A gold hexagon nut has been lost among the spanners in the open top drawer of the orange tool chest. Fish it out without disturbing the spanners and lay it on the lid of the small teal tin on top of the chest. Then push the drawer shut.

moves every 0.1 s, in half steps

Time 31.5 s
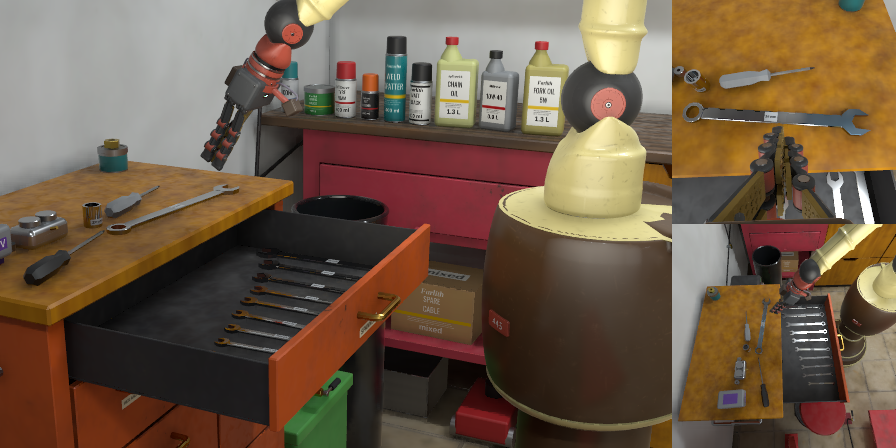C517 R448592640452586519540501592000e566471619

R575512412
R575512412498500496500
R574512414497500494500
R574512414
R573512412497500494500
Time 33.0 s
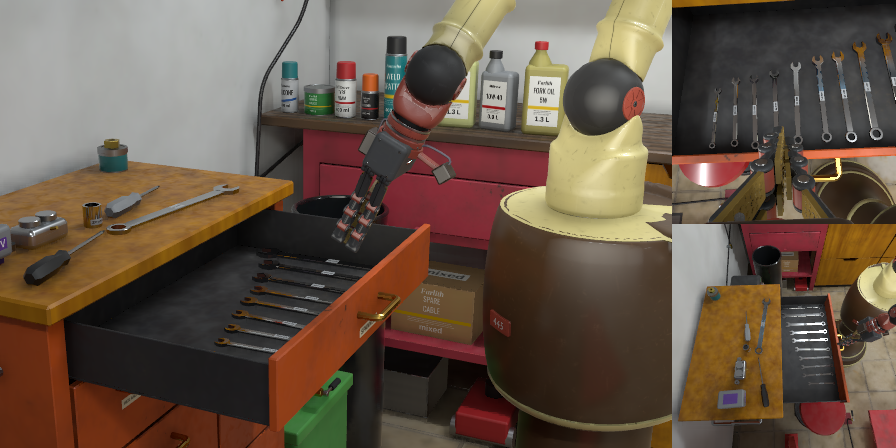C517 R507607570459590517540500592000e595473605

R557560424497500494500
R548572433497500494500
R534588449495500493500
R517598463495498493500
R503594479
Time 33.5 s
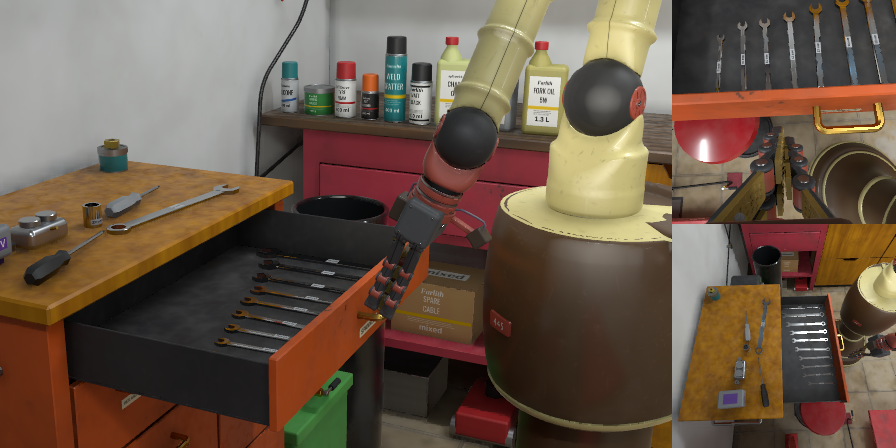C517 R517628554464592516540499592000e587483592

R493582495498500496500
R490558503
R491538505
R494516503
hold
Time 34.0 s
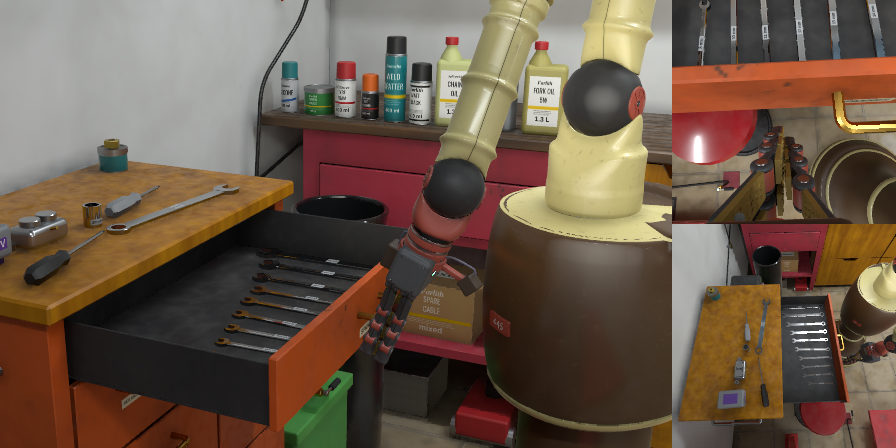C517 R515643554466593516540499592000e580493586

hold
hold
hold
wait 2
R499498506
hold
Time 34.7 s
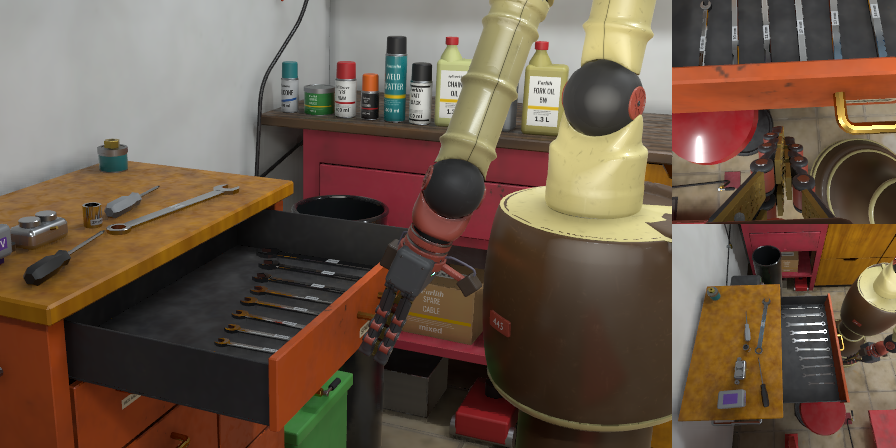C517 R515643554466593515540500592000e580493586

hold
R500496502
hold
R497496504
R483498512
R468500520
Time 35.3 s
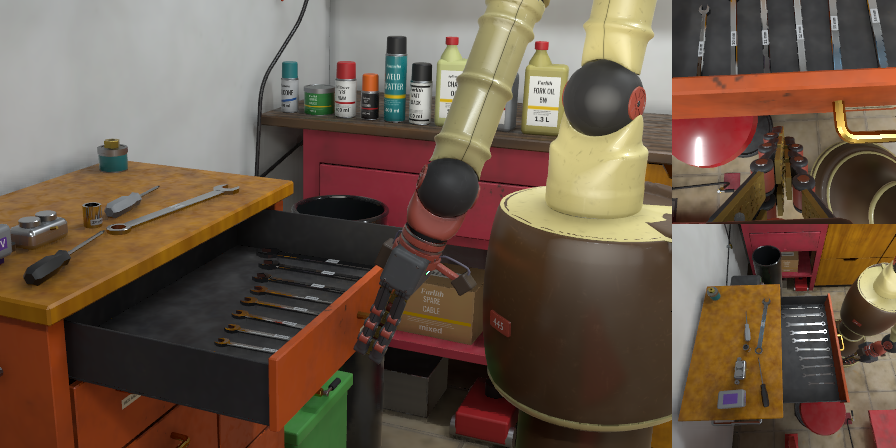C517 R512643555466593515540500592000e579493586

R459500525
R449498529
R434498533
R415498541
R403498545
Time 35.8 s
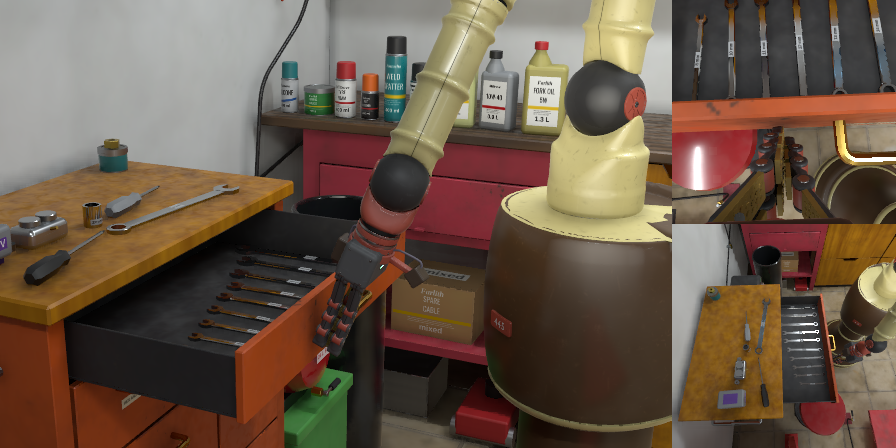C517 R495643563466593515540500592000e570494588

R399498545
R399496545
R399496545
R399496545
R399496545
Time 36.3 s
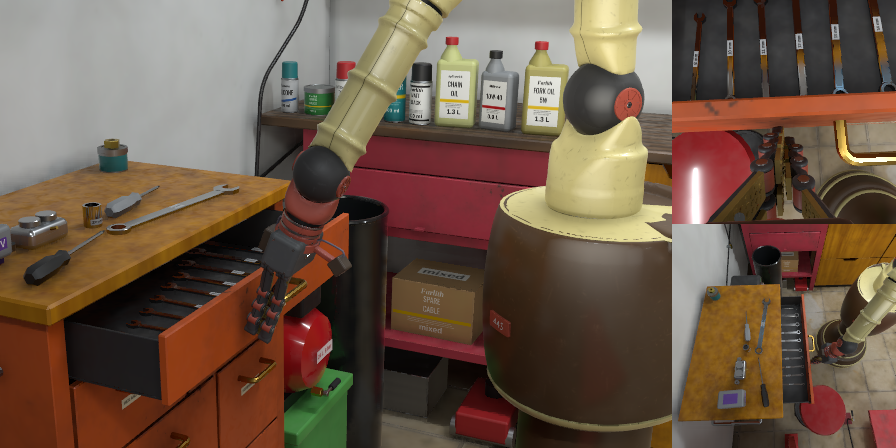C517 R468644575467593515540499592000e553498590

R401494545
R401494545
R401494543
R408494540
R424494534
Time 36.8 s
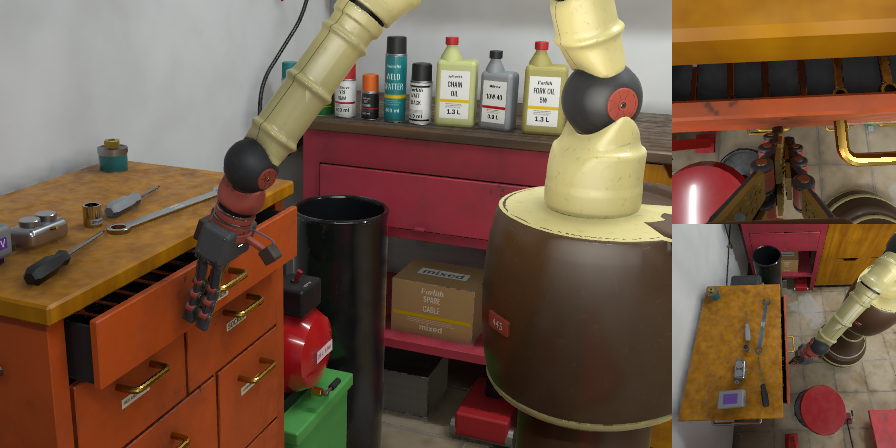C517 R443644586467593515540499592000e537503595

R441494528
R460496519
R470496514
R475496511
R479496511
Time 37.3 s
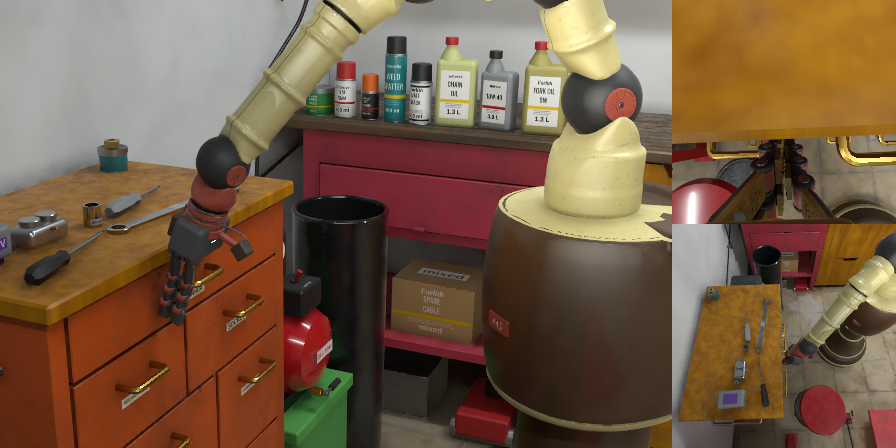C517 R434644590467593515540499592000e531507597

hold
hold
R504488499
R521480491498500502517
R550466481
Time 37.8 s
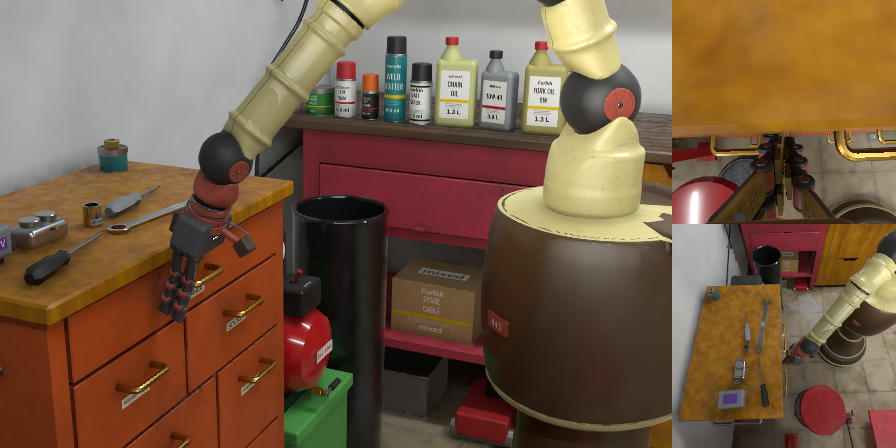C517 R436641589466593514540500592000e532505597

R575454472500500502534
R575428470
R567416473502500500540
R550416479502500498540
R536424485499500496540
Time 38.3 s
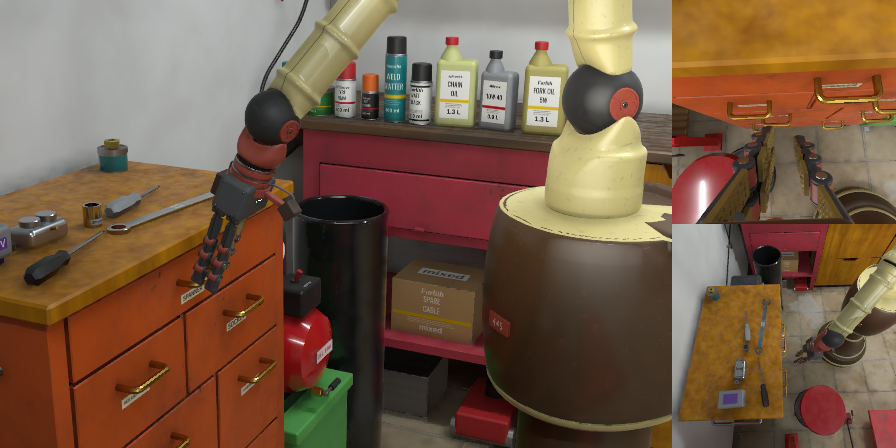C517 R452622582464592515539500592027e549490596

R523442493499500496540
R516462498500502498540
R510482499500502498540
R504490499500500498540
R502498502500500500540
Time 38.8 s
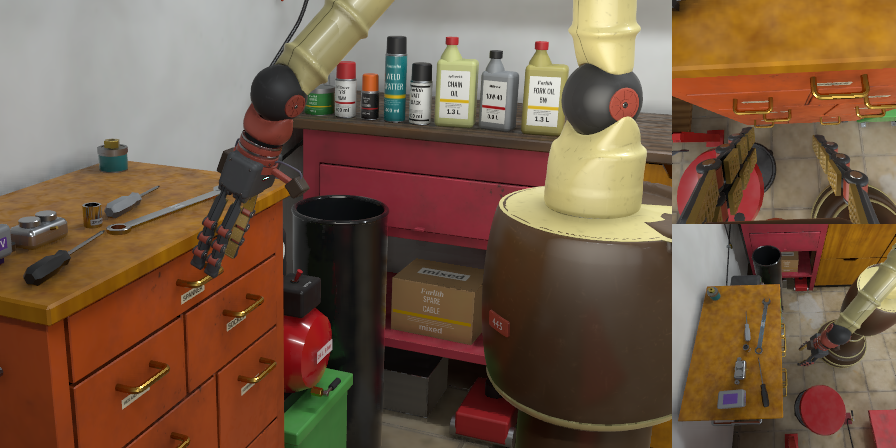C517 R455616580466593515540500592072e554484597

R502498502500500500540
R502498502500500500540
R502496502500500500540
R502496504500500500538
hold
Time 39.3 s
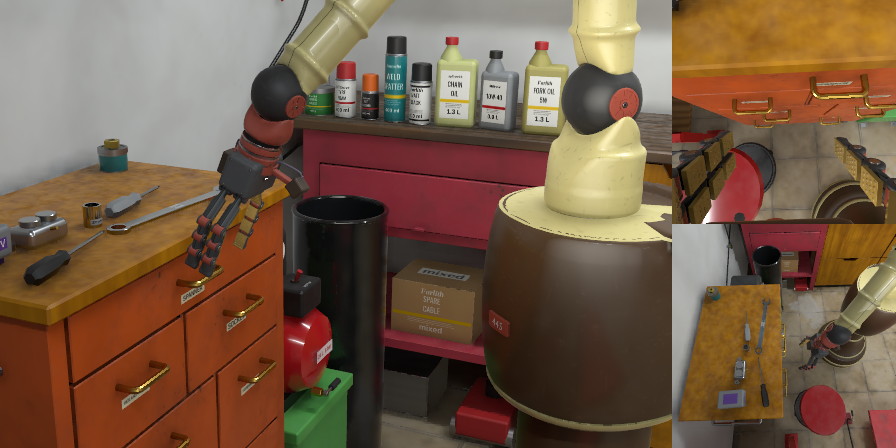C517 R455616581466593515540500592116e554484597

hold
hold
hold
hold
hold
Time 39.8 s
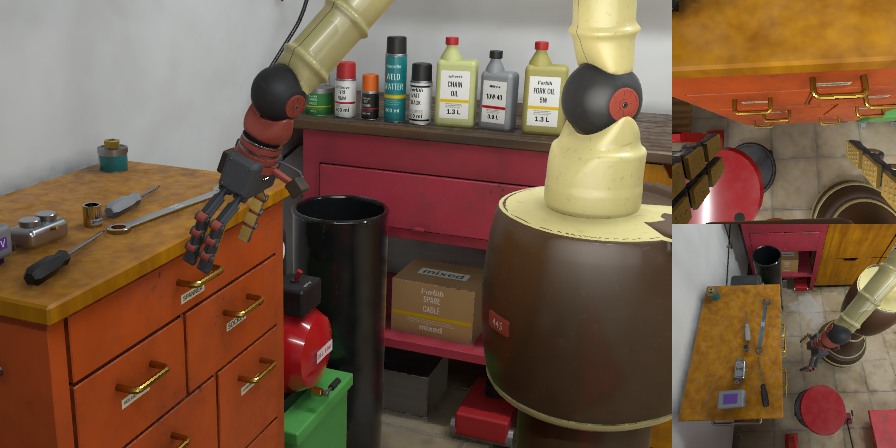C517 R455616581466593515540500592132e554484597

hold
hold
hold
hold
hold
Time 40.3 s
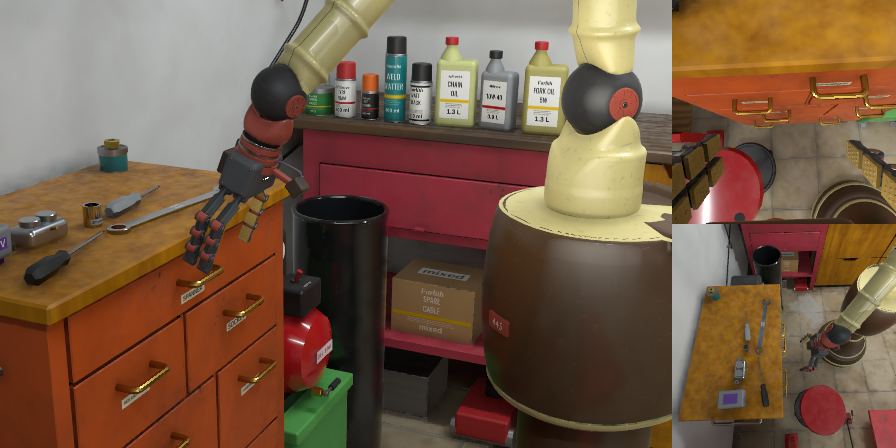C517 R455616581466593515540500592132e554484597

done
